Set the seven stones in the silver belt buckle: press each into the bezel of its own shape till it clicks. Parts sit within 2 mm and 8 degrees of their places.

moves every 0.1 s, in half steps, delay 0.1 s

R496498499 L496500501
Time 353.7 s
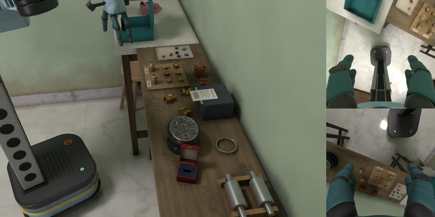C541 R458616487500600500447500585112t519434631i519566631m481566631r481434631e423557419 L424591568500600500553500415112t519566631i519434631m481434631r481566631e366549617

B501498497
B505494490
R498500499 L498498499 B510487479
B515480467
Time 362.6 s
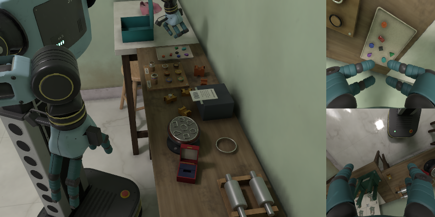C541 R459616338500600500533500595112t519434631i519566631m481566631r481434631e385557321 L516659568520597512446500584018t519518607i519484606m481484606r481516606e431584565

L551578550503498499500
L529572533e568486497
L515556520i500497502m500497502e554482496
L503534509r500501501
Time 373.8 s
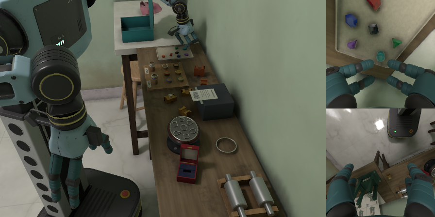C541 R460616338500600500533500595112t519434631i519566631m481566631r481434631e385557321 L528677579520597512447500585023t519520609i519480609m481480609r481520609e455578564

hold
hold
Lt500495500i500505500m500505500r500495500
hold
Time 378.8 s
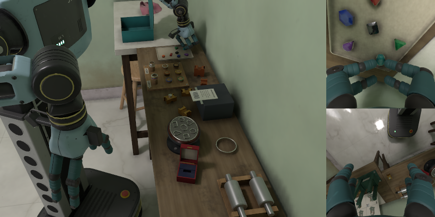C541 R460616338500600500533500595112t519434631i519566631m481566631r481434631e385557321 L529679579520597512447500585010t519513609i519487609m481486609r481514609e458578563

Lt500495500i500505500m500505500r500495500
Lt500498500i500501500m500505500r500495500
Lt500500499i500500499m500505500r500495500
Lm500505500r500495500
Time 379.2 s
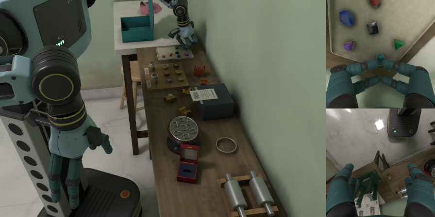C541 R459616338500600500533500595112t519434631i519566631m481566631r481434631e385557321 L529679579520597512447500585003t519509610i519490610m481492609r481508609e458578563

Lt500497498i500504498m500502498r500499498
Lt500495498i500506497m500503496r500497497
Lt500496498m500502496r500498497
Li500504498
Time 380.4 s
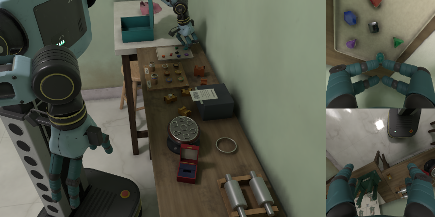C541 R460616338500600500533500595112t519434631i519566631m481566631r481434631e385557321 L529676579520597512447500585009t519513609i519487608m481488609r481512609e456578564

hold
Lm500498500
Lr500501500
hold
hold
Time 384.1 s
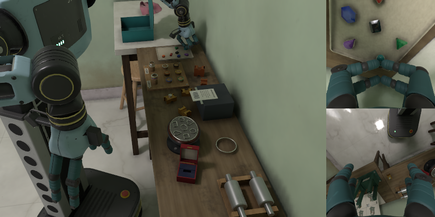C541 R460616338500600500533500595112t519434631i519566631m481566631r481434631e385557321 L529679579519597513444500583001t519508609i519491609m481492609r481507609e459578563

hold
hold
L498488499t500500499i500501500m500501499r500499499
L498478499t500505501i500496501m500496500r500505500
L498468499t500511501i500489501m500489501r500511501
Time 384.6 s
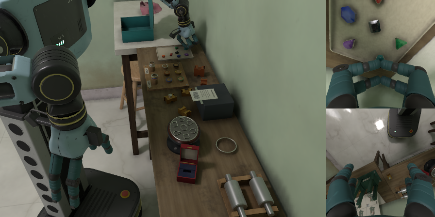C541 R460616338500600500533500595112t519434631i519566631m481566631r481434631e385557321 L529678579519597514444500583000t519506608i519493608m481493608r481506608e459578563

L498466499t500512501i500488501m500488501r500513501
L498474499i500490501m500490501r500510501
hold
hold
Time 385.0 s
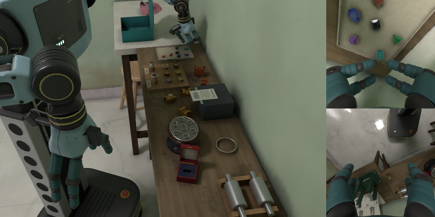C541 R459616338500600500533500595112t519434631i519566631m481566631r481434631e385557321 L529674579520597514444500583020t519518609i519482609m481482609r481518609e455578564

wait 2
L500500500501502498500
L502500501501504498500
hold
L500500500500504500500
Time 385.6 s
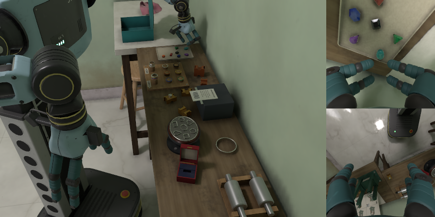C541 R460616338500600500533500595112t519434631i519566631m481566631r481434631e385557321 L529674579520597514445500583023t519519609i519480609m481480609r481520609e455577564

hold
hold
L498498499
hold
hold
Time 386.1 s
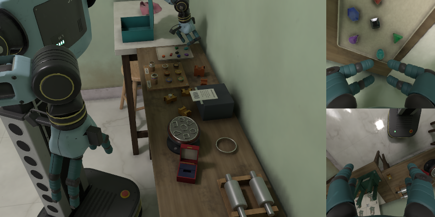C541 R460616338500600500533500595112t519434631i519566631m481566631r481434631e385557321 L530674579520597513446500584023t519519609i519480609m481480609r481520609e455578564

L498510499
L498522499
L498530499
L497528501
L498518499
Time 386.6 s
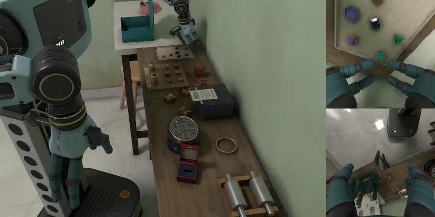C541 R460616338500600500533500595112t519434631i519566631m481566631r481434631e385557321 L530677579520597513446500584023t519519609i519480609m481480609r481520609e457578563

L497510501
hold
Lt500495500i500505500m500505500r500495500
L498498499
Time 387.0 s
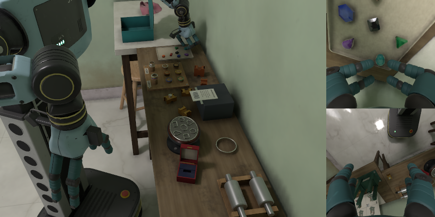C541 R460616338500600500533500595112t519434631i519566631m481566631r481434631e385557321 L530679579520597513446500584023t519519609i519480609m481480609r481520609e459578563

Lt500495500i500505500m500505500r500495500
Lt500495500i500505500m500505500r500495500
Lt500495500i500505500m500505500r500495500
Lt500495500i500505500m500505500r500495500
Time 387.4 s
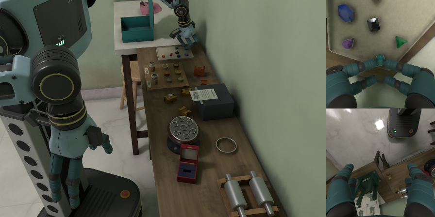C541 R460616338500600500533500595112t519434631i519566631m481566631r481434631e385557321 L530679579520597513446500584012t519513609i519486609m481486609r481515609e459578563

Lt500495500i500505500m500505500r500495500
Lt500500501i500501500m500505500r500495500
Lt500501500m500505500r500495500
Lt500499500i500501500m500503500r500497500
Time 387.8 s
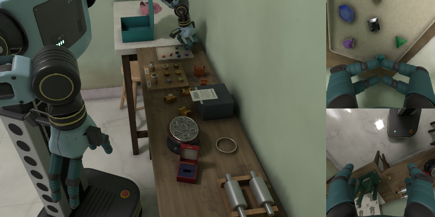C541 R459616338500600500533500595112t519434631i519566631m481566631r481434631e385557321 L530679579520597513446500584003t519509609i519490610m481491609r481509609e459578563

Lt500497499i500504498m500502498r500498498
Lt500496498i500505497m500502497r500498497
Lm500503497r500497497
hold
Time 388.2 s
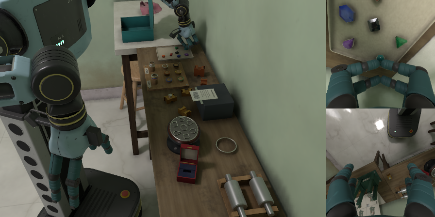C541 R459616337500600500533500595112t519434631i519566631m481566631r481434631e385557321 L530679579520597513446500584000t519507608i519492608m481493608r481507608e459578563

Lt500498499i500503499
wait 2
L498488499t500500499i500501500m500501499r500499499
L498478499t500505501i500495501m500495500r500505500
L498468499t500511501i500489501m500489501r500511501
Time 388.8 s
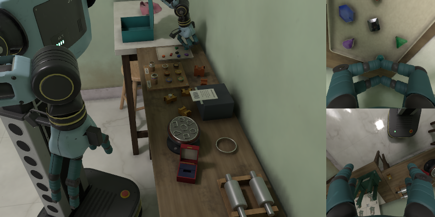C541 R460616338500600500533500595112t519434631i519566631m481566631r481434631e385557321 L530679579520597513446500584000t519506608i519493608m481494608r481506608e459578563

L497466501t500512501i500488501m500488501r500512501
L498474499m500490501
hold
hold
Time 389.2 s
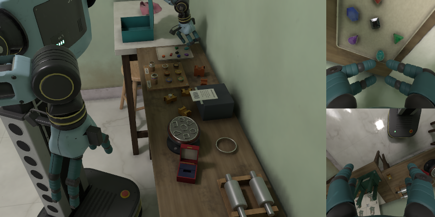C541 R459616338500600500533500595112t519434631i519566631m481566631r481434631e385557321 L530674579520597513446500584019t519518609i519483609m481483609r481517609e456577564

Li500499500r500501500
hold
hold
L498498499500504500500
L501498498500510500500
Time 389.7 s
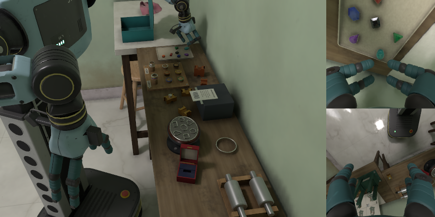C541 R460616338500600500533500595112t519434631i519566631m481566631r481434631e385557321 L530674579520597513446500584022t519519609i519481609m481480609r481519609e456577564

L503500499500512500500
L503500499500514500500
hold
L498500499
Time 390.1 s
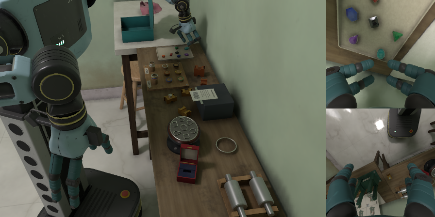C541 R460616338500600500533500595112t519434631i519566631m481566631r481434631e385557321 L531674579521597512452500588022t519519609i519481609m481480609r481519609e456577564

hold
hold
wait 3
L498510499
L497522501
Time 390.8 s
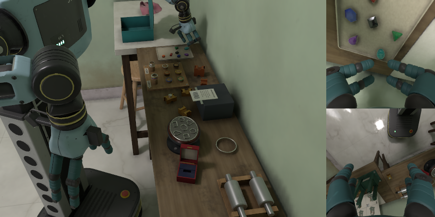C541 R460616338500600500533500595112t519434631i519566631m481566631r481434631e385557321 L531674579521597511453500588022t519519609i519481609m481480609r481519609e456577564

L497530501
L500528500
L500518500
L498508499
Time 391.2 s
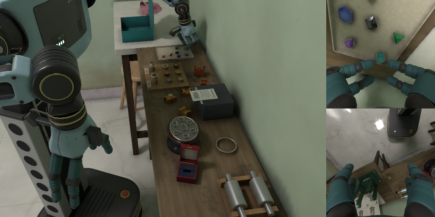C541 R460616338500600500533500595112t519434631i519566631m481566631r481434631e385557321 L531678579521597511453500588022t519519609i519481609m481480609r481519609e459578563

hold
Lt500495500i500505500m500505500r500495500
hold
Lm500505500r500495500
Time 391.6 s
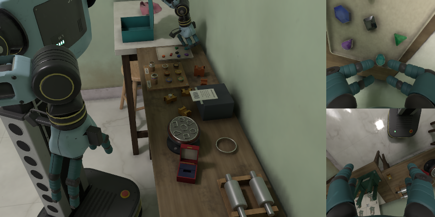C541 R460616338500600500533500595112t519434631i519566631m481566631r481434631e385557321 L531679579521597511453500588021t519519609i519481609m481481609r481519609e460578563

Lt500495500i500505500m500505500r500495500
Lt500495500i500505500m500505500r500495500
Lt500495500i500505500m500505500r500495500
Lt500495500i500505500m500505500r500495500
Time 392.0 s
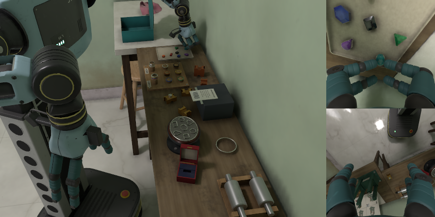C541 R460616338500600500533500595112t519434631i519566631m481566631r481434631e385557321 L531679579521597512453500588009t519512609i519487609m481487609r481513609e460578563

Lt500495500i500505500m500505500r500495500
L498500499t500501500i500499500m500505500r500495500
Lt500500499i500501499m500501499r500499499
Lt500498498i500503497m500502497r500498497
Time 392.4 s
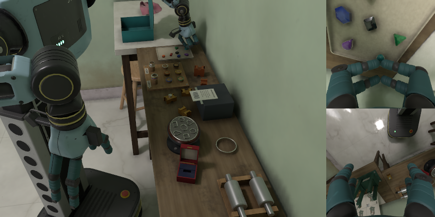C541 R459616337500600500533500595112t519434631i519566631m481566631r481434631e385557321 L530679579521597512453500588001t519508609i519491609m481492609r481507609e460578563

Li500504498m500503497r500498497
Li500504498
hold
Lr500498499
Lt500498499i500503498m500503498r500497498
Lr500496498
Li500504498m500504497
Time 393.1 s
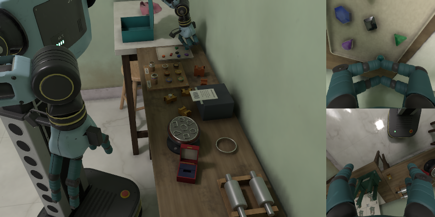C541 R460616338500600500533500595112t519434631i519566631m481566631r481434631e385557321 L530679579521597511453500588000t519506607i519494607m481494608r481506608e460578563

Lt500497499i500504498m500505497r500495497
L498494499t500499499i500503498m500503497r500497497
L498482499t500505501i500496501m500497500r500504500
L498472499t500511501i500489501m500489501r500511501
L498466499t500513502i500487502m500487502r500513502e473502506
L497470501t500509501m500489501
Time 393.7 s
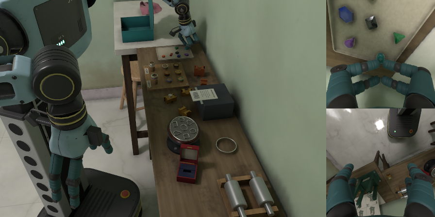C541 R460616338500600500533500595112t519434631i519566631m481566631r481434631e385557321 L531677579521597511453500588008t519513608i519489608m481489608r481511608e458578563

hold
Lr500503500
hold
hold
hold
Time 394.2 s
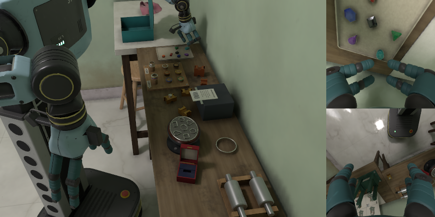C541 R460616338500600500533500595112t519434631i519566631m481566631r481434631e385557321 L531674579521597512453500588022t519519609i519481609m481480609r481519609e456578564

L500498500501496498500
L500500500
L502500501500494500500
L500500500
hold
